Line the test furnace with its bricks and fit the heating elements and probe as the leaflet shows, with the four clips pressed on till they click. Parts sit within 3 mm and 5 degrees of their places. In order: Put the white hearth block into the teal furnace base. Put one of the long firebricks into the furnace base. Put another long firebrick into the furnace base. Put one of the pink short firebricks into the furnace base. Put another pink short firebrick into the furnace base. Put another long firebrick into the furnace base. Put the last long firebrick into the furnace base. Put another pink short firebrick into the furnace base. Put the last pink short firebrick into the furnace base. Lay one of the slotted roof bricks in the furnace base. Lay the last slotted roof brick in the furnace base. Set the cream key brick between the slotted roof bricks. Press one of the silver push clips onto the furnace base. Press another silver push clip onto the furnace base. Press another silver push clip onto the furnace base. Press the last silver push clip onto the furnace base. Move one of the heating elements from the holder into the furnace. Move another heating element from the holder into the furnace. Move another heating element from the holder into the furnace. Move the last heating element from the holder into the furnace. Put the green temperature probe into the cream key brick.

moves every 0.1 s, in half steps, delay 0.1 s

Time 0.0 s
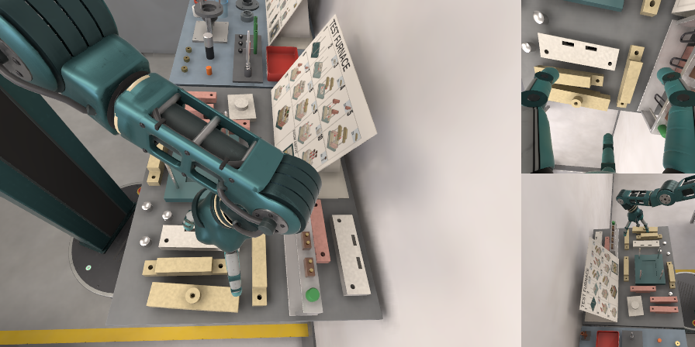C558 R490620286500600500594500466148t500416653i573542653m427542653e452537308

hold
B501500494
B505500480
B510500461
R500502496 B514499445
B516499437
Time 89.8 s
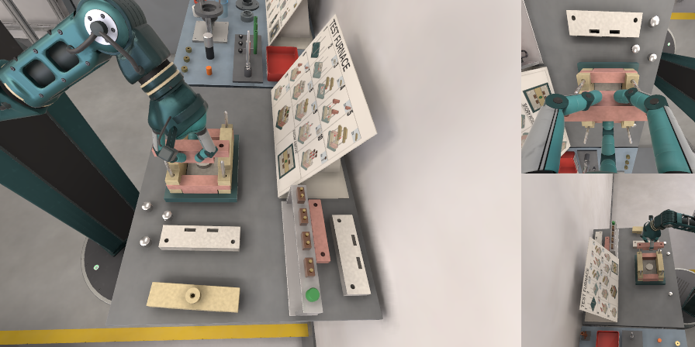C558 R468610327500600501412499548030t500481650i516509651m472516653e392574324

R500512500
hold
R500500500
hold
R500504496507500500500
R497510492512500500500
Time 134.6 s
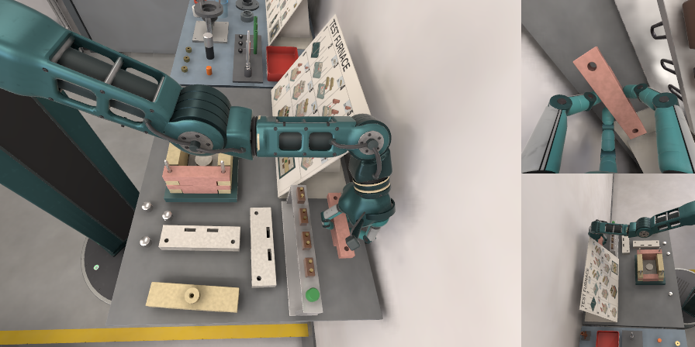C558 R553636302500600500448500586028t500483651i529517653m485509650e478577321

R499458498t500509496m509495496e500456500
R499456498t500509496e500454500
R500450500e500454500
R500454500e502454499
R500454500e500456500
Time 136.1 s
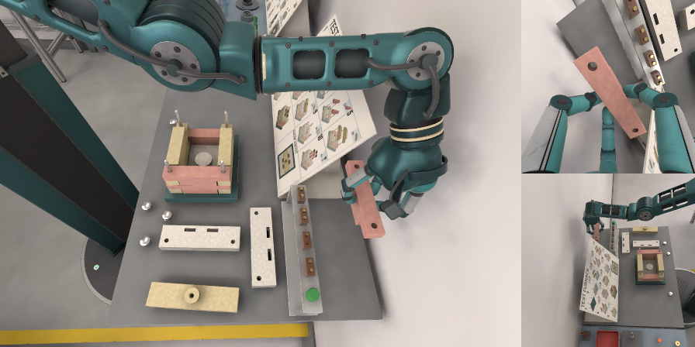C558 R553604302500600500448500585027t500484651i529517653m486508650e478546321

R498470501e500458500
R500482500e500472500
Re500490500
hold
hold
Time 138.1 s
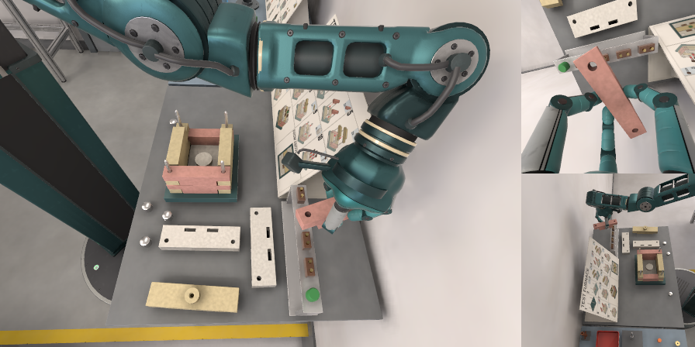C558 R537599291512599497571494570027t500484651i529517653m486508650e477539315

R529504479506572465500
R525506484510572467500
R520504490515574471500
R515504498523574476500
R514502503527574478500
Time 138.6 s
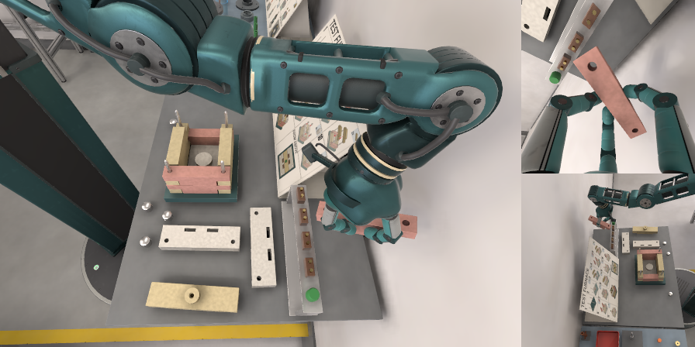C558 R544601287535593490593465506027t500484651i529517653m486508650e476539309

R513498509529572479500
R513494517529570475500
R507490526532570472500
R494486539536568475500
R477484553539568480500
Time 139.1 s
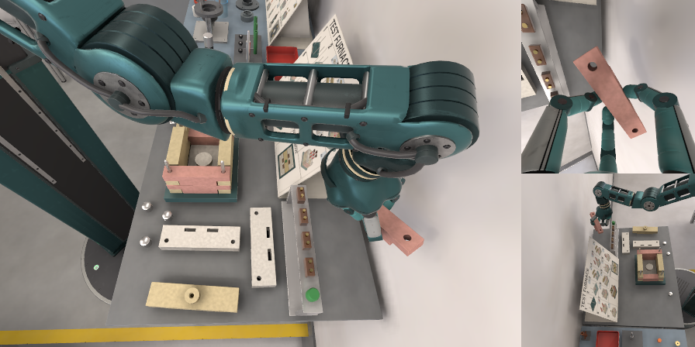C558 R547599293547587488567455441027t500484651i529517653m486508650e468550307

R457484567543568489500
R441486578547566499500
R426490585546564509500
R417496586540560518500
R409500584533554526500
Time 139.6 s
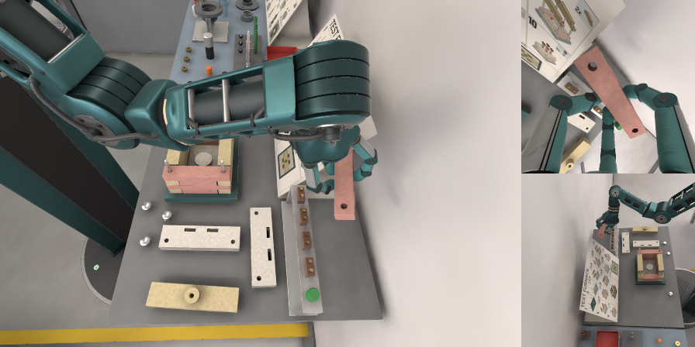C558 R531596312540591495520485403027t500484651i529517653m486508650e452567313

R405504577528552532500
R400508571523550535500
R398510567516552537500
R397510565510554539500
R405510567507560533500
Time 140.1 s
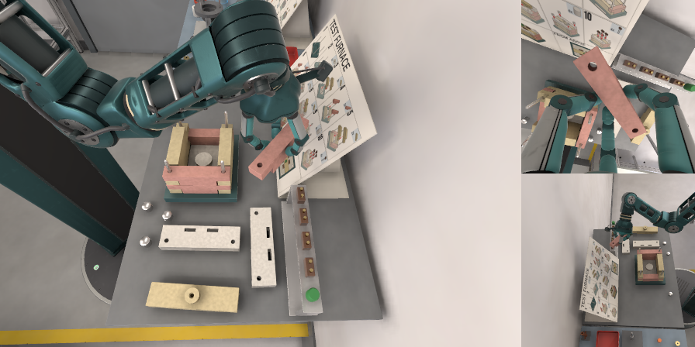C558 R507598329513599499480502402027t500484651i529517653m486508650e441574319

R423506577505570523500
R439504584504576510500
R452502585502576503500
R462502574500566500500
R472502556500550500500
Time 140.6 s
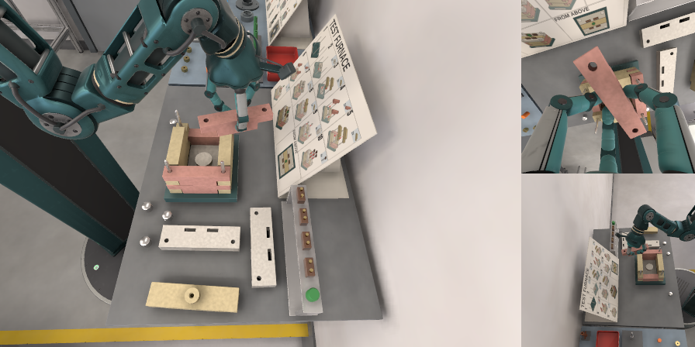C558 R488600350500600500423500436027t500484651i529517653m486508650e423581329

R482504535502534499500
R491504515
R498500504
hold
hold
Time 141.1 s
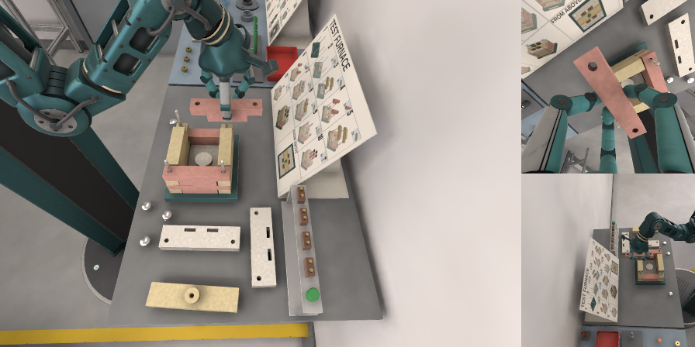C558 R486600355500600501414500449027t500484651i529517653m486508650e419581331

R500500500 B496500500
B485500500
B469500500
B457500500
B453500500
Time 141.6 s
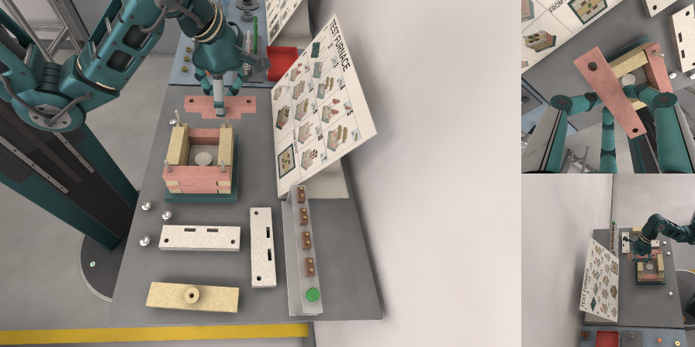C558 R478601360499600501414500448027t500484651i529517653m486508650e411581337

B459500500
B473500500
hold
hold
hold
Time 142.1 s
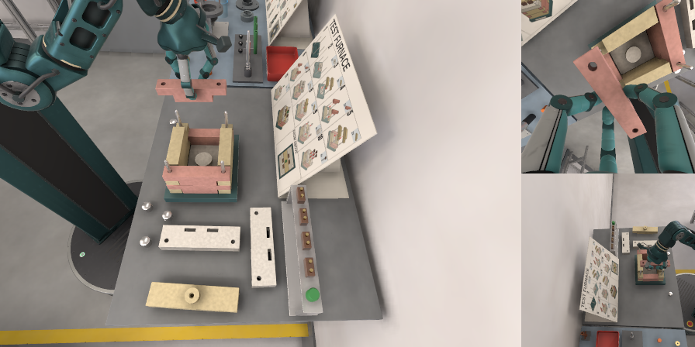C558 R467600368500600500414500448027t500484651i529517653m486508650e401581343

hold
hold
hold
hold
hold
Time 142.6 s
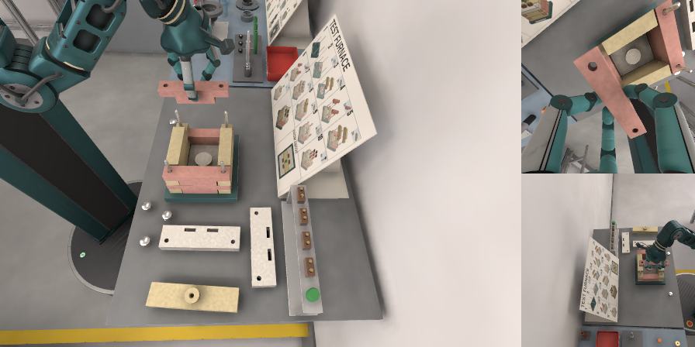C558 R467600368500600500414500448027t500484651i529517653m486508650e401581343

hold
hold
R497526502
R497552502
R497564499
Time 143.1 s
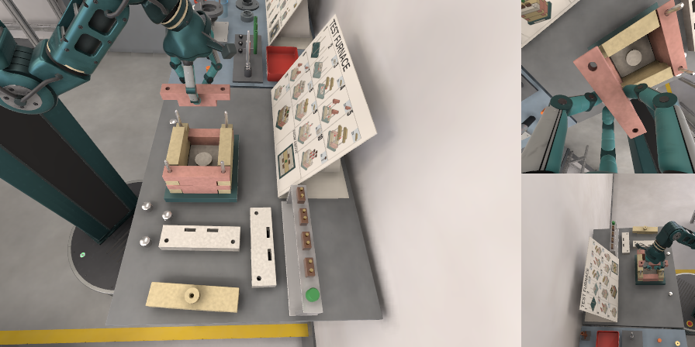C558 R467606368500600500414500448027t500484651i529517653m486508650e398582342

R501554497
R501534497
hold
R498498501499502498500
hold
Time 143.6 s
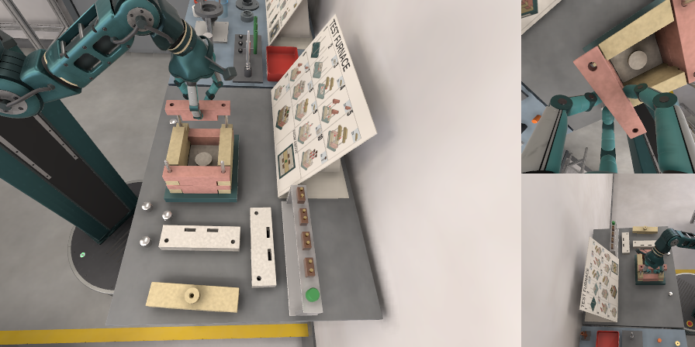C558 R467613368500600500414500449027t500484651i529517653m486508650e394583341

hold
R504504507492500503500
R507510515486500504500
R506516513488500503500
R502522506
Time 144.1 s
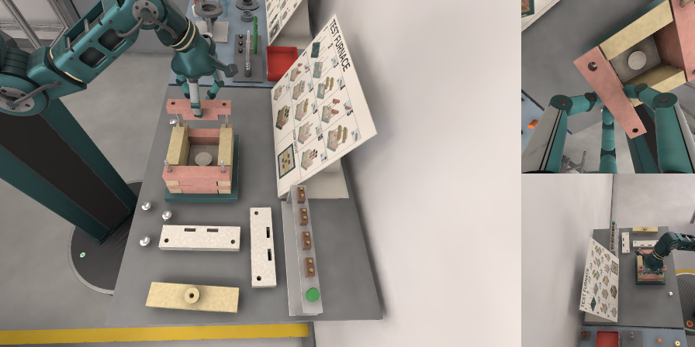C558 R468615369498600493414495449027t500484651i529517653m486508650e397582343

R500530500
R499538498
R499550498
R499556498
R498548501
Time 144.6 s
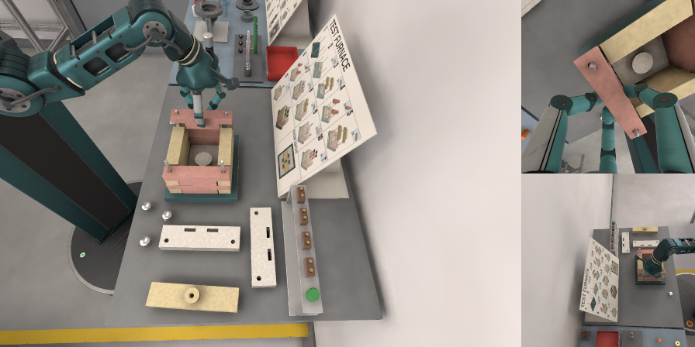C558 R468624369498600493414495449027t500484651i529517653m487508650e394582342

R500532500
R500516500
hold
hold
Rm507496496
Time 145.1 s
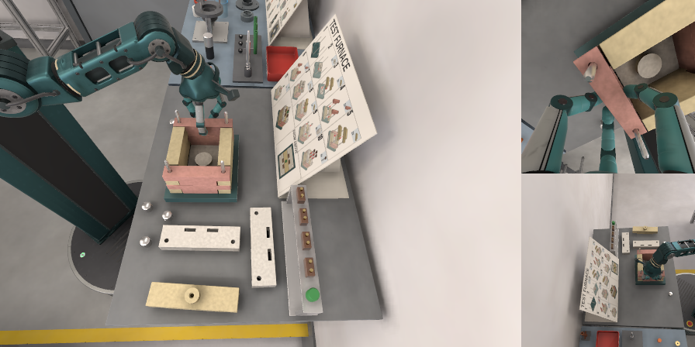C558 R468630369498600493414495449027t500485651i529517653m487508650e393583341

Rt500501498i487492495m501499498
Rt500487501i496498498m489506502
Rt500481502i503502500m482511503
Rt500479502i504502500m481511503
Rt500488501i504503500
Rt500495500i502501500m495503501
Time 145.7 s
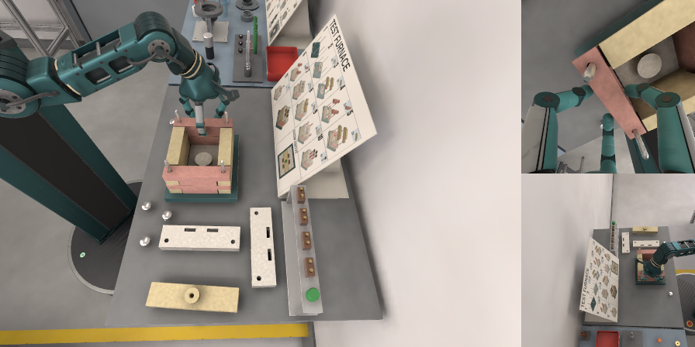C558 R468630369498600493414495449059t500462653i532519653m468519652e393583341

Rm499500500
R500496500t500501500
R500472500
R501442497500498500500t500497500i503502500m498501500
R500410493501490502500t500491500i508504500m493504500
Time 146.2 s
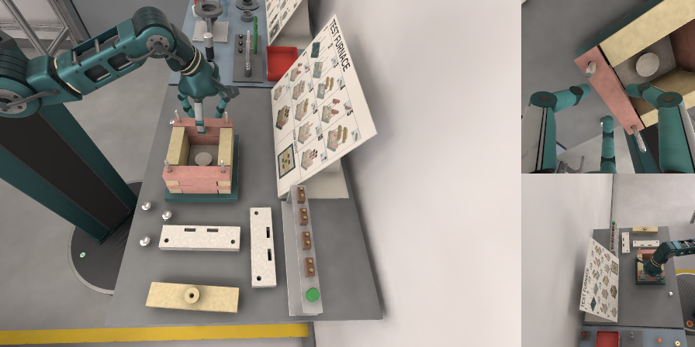C558 R468625369499600493414495449061t500461652i534519653m467519652e394583342

R501394483501478502500t500486500i512507500m488507500
R503400460502454503500
R504424438502430506500
R507462425502412503500
R517492423502406499500
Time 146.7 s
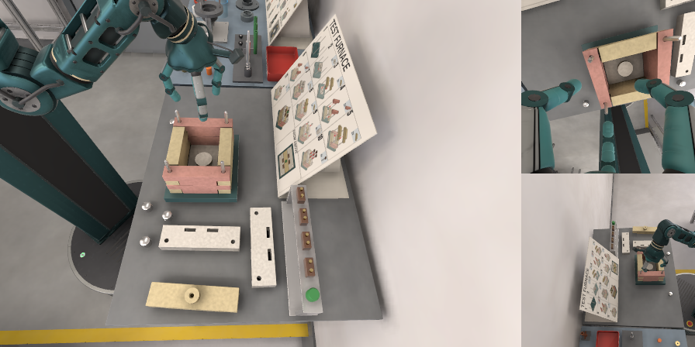C558 R469604358500600494446495416088t500448652i545526653m455526652e404581340

R548504429498412482500
R583500437495420463500
R602498440489426453500
R605498438479432449500
R600500429469434451500
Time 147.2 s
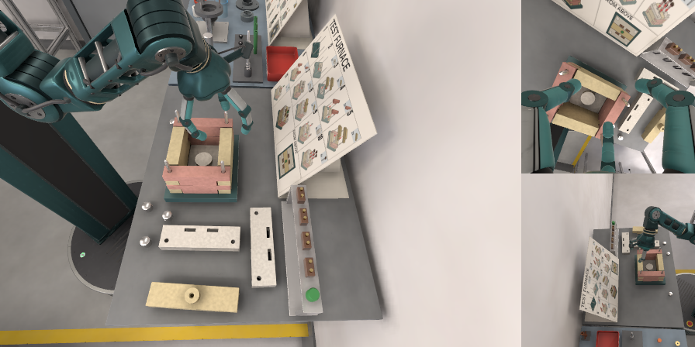C558 R489604341533594496512492401088t500448652i545526653m455526652e414578334

R591502419460434456500
R579508407448432467500
R566514399439432475500
R543522392433432491500
R522526389429432505500
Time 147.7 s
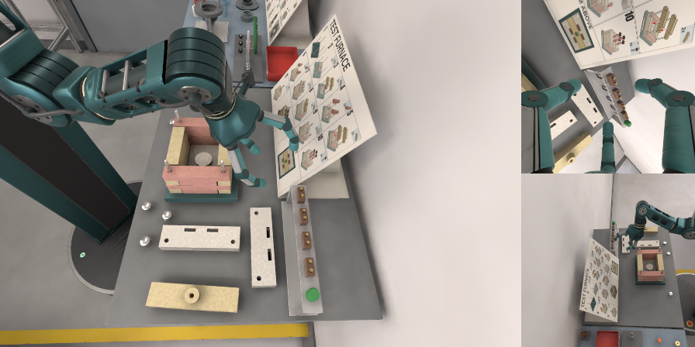C558 R509607317561578487556445438088t500448652i545526653m455526652e423573329

R501524390429432515500
R486520393430432523500
R465522404437432535500
R449526419446432546500
R429546444464438551500
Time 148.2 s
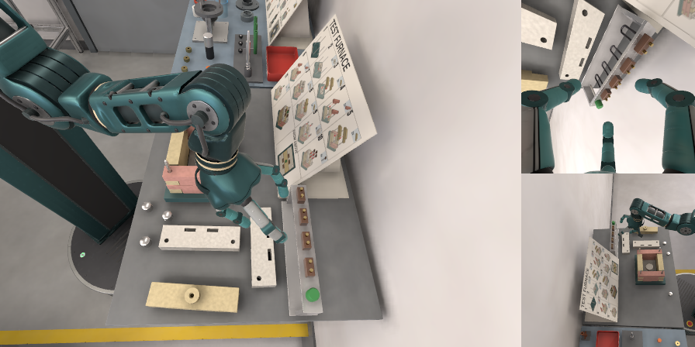C558 R505613293556581480583445509088t500448652i545526653m455526652e426571326

R416564468480446555500
R410580493497460554500
R415584511506470551500
R416580525515482545500
R422570530517490541500
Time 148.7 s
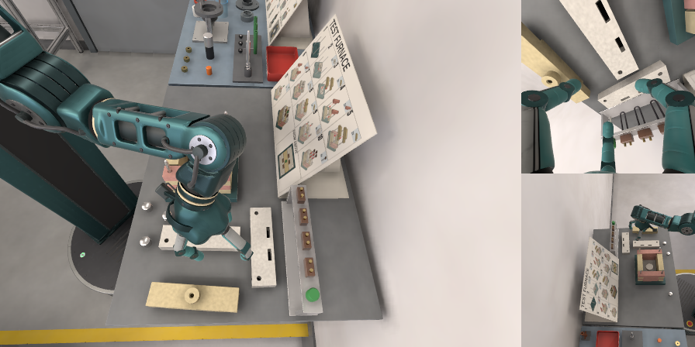C558 R483631289521597490587486548088t500448652i545526653m455526652e424572325

R437554528514496534500
R457540522509498522500
R479522511508500512500
R493508504
hold
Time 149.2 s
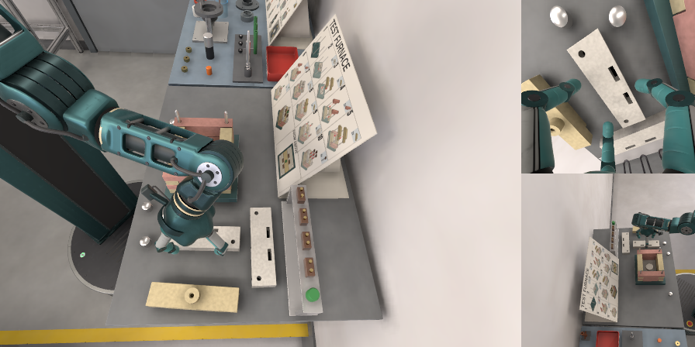C558 R471642295500600501587500549088t500448652i545526653m455526652e425572324

hold
R500518500
R500536500
R502544499
R502538499497500499500t500503500i498499500m502499500
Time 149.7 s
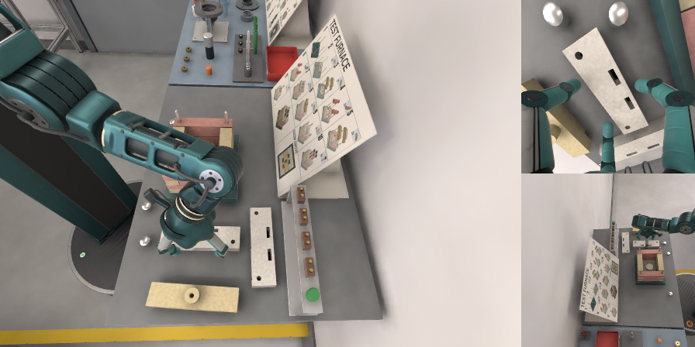C558 R471648295500600501587500549088t500448652i545526653m455526652e427570324

R500522500t500505500i496498500m504497500
R500508500t500505500i496498500
Rt500505500i496498500m504497500
Rt500505500i496497500m504498500
Rt500505500i496497500m504498500
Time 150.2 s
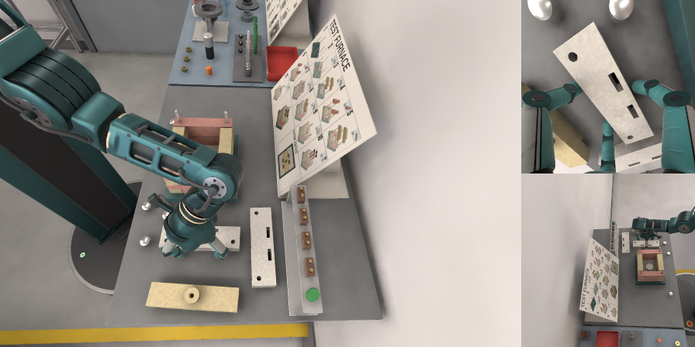C558 R471651294500600499587500549077t500454653i541524653m459523652e428570324

Rt500505500i496497500m504498500
Rt500505500i495497500m504498500
Rt500499500i500500499m504498500
Rt500499500m504498500
Rm504497500
Rm504497500
Rt500504499i496498500m504498499
Rt500510498i489494498m510494497
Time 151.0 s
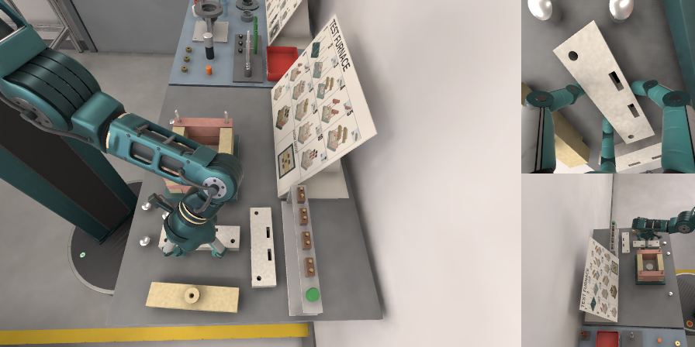C558 R471651294500600499587500549068t500458653i540523652m466520653e428570324

Rt500514496i482490496m517490494
Rt500513496i481489495m517490494
R500494500
R504470500501500497500t500509498
R514440496497498492500t500508498
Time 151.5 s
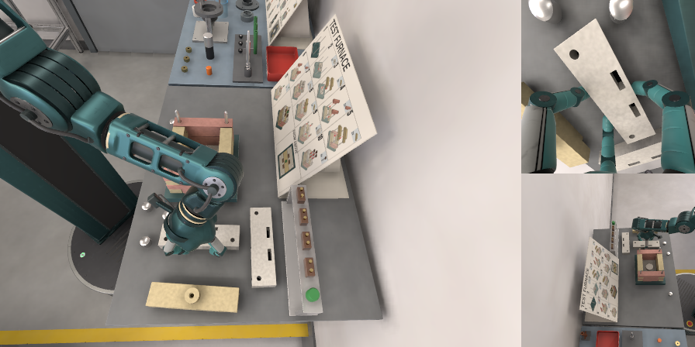C558 R471650294500600499587500549060t500465650i540523652m471517651e428570324

R536416489491494482500
R557404485485490472500
R567396493483482470500
R564392511483472473500
R555396538484458482500
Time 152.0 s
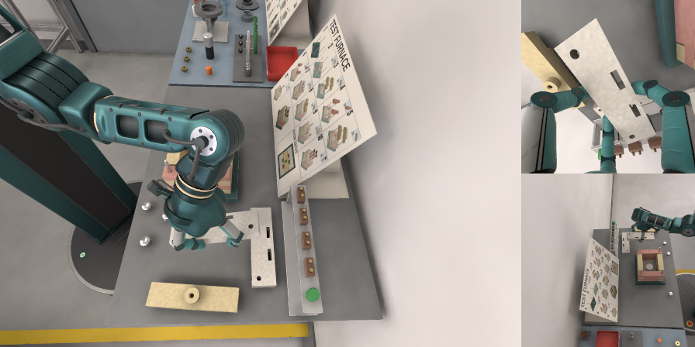C558 R483627292520598491580489558059t500466651i540523652m471517651e423573326

R542406566485444491500
R523428592488432503500
R503450609491424515500
R483476615494422525500
R469492612496422531500
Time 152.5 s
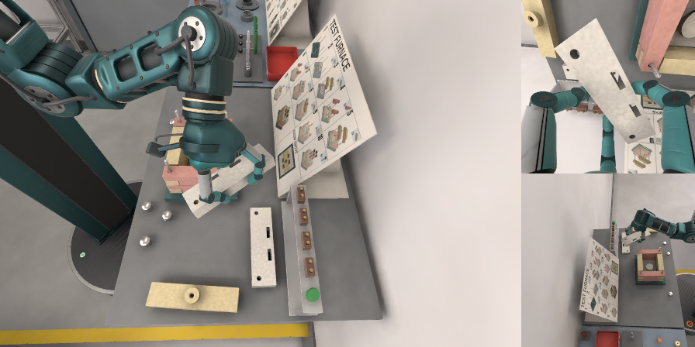C558 R489608317522597495530498595059t500466651i540523652m471517651e420575338

R463502606497422533500
R465502601499422532500
R479502594501424523500
R495502586501428513500
R505512563500444504500
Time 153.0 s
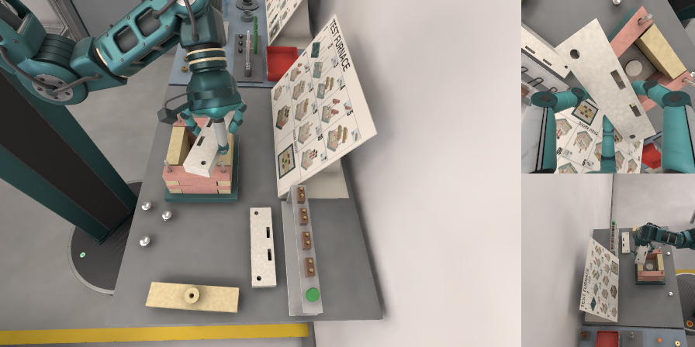C558 R482608342501600500463500593059t500466651i540523652m471517651e416577345

R506524539500464500500
R504520517
R502508506502496499500
R500500500
hold
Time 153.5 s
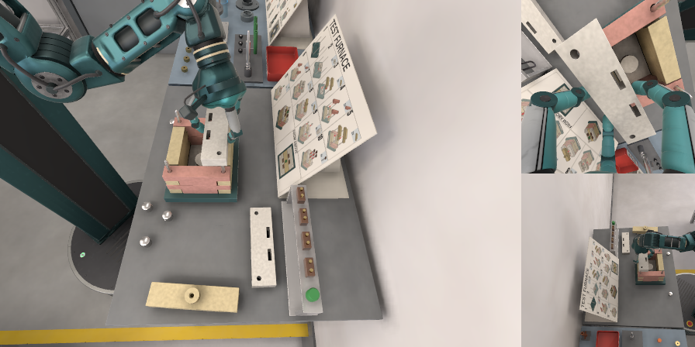C558 R483612347501600500448500586059t500466651i540523652m471517651e414578346

hold
R500498500
R503500501499500503500
R506502501499500506500
R507508503
R504514502
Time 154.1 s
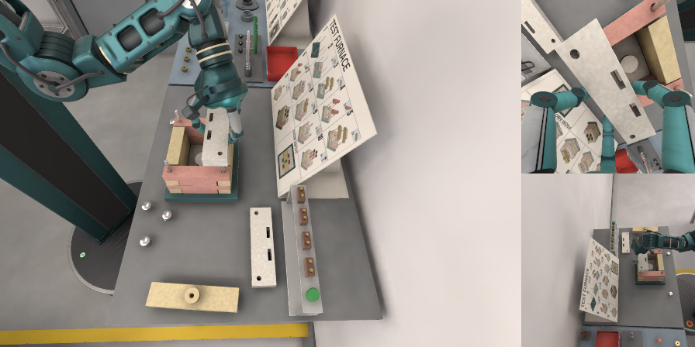C558 R484612347498600500448500586059t500466651i540523652m471517651e415577347

R500518500
R497522499
R500526500
R500532500
R500534500
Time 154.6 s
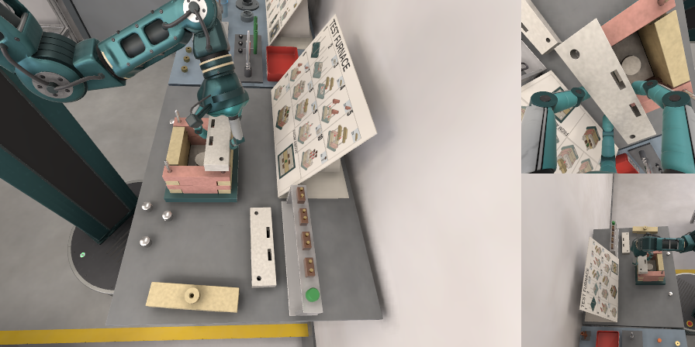C558 R484619348498600500448499586059t500466651i540523652m471517651e414578346

R500528500
R500516500
hold
hold
R500500500
hold
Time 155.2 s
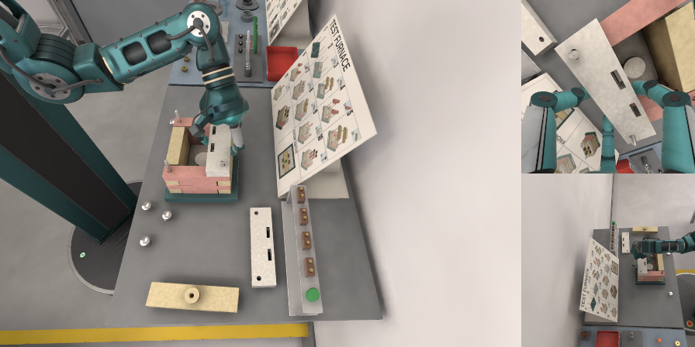C558 R484623348498600500448500586059t500466651i540523652m471517651e413578346

hold
Rt500505499i482490496m510494497
Rt500496501i491495499m501500500
Rt500487502i501500500m489506502
Rt500484501i504502500m485509501
Rt500487501i504502500m485509501
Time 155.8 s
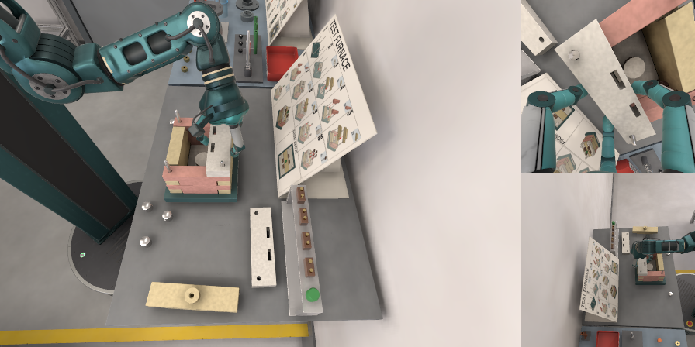C558 R484623348498600500449500586074t500455652i542524652m463521652e413578346

Rt500494500m492505500
Rm498501500
hold
R497486499
R499460498t500501500
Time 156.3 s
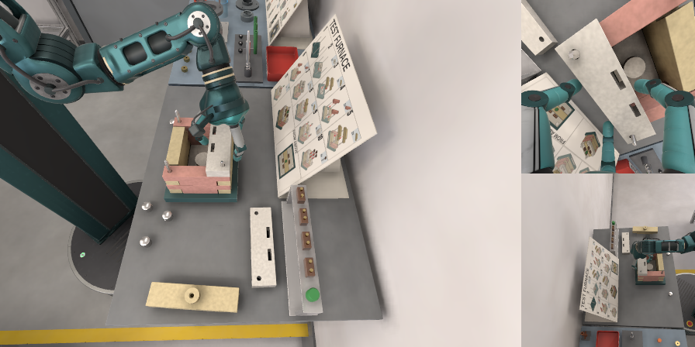C558 R484623348498600500449499586086t500449652i544525653m456526653e413578346

R505434490t500499500i502501500m499501500
R515418471
R527432445
R537468417
R545504400
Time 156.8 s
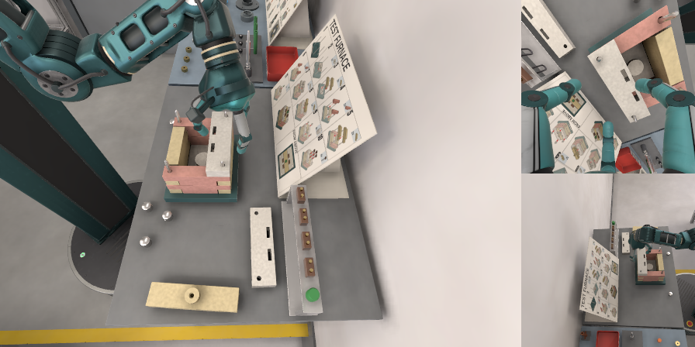C558 R488608340499600500448500586088t500448652i546526653m455526653e418576345

R548526393500498500500
R548534396
R546538397501498497500
R547538399
R546540397
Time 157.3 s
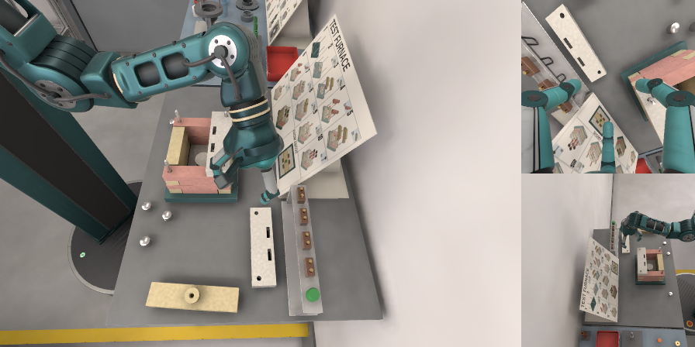C558 R501616311498600501447498585088t500448652i546526653m455526653e429571333

R545548407498498497500
R536564423
R524570449
R513564475
R505544492
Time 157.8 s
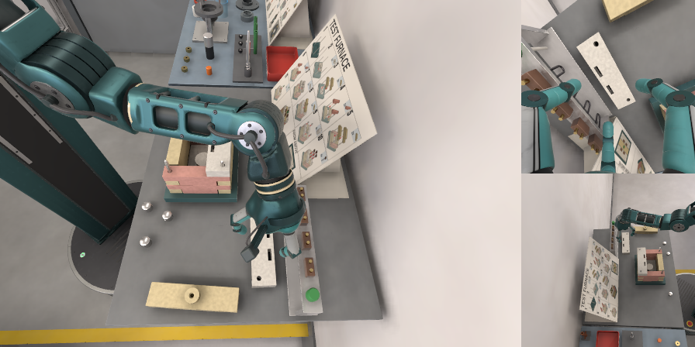C558 R509629294498600500447499585088t500448652i546526653m455526653e436565325

R500522500
hold
hold
hold
R501504502
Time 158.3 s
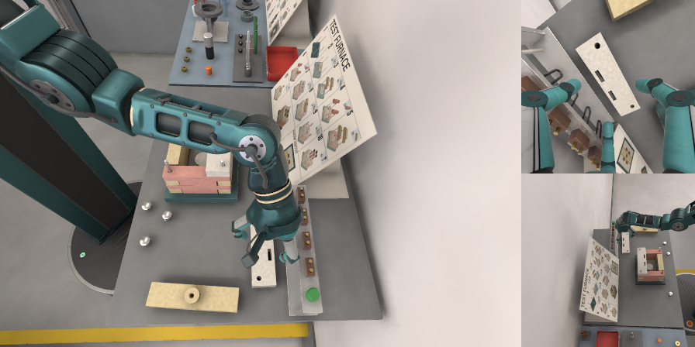C558 R509633294499600500447500585088t500448652i546526653m455526653e437564325

R501518502e498520501
R500534500e497538499
R500542500e497548499
R502536499e499538498
R500522500e499524498
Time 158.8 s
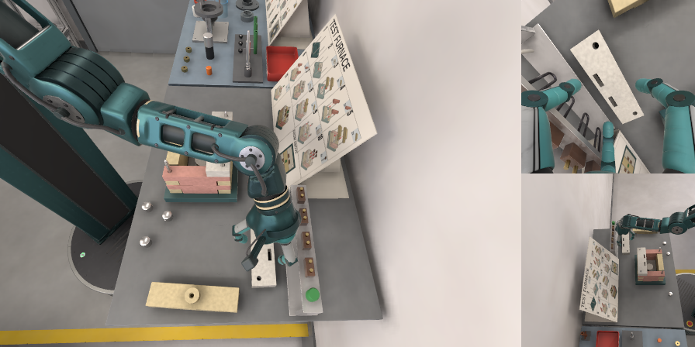C558 R509641294499600500447500585088t500448652i546526653m455526653e437572325

hold
hold
R500502500
R500518500502500499500
R500534500
